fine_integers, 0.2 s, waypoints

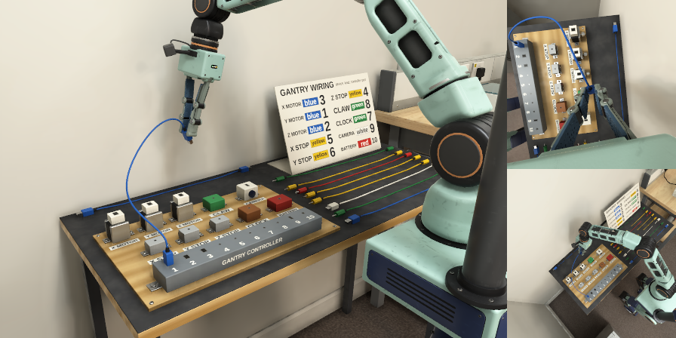R 608 222 222, 4 25 -97, 98 16 8, 16. Base. Camera -309 676 514, 76 -53 -37, -58 -82 -1
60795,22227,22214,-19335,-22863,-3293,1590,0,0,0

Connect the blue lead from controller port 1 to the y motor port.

58943,25852,23614,-18627,-20192,-5310,0,-3,-21,0
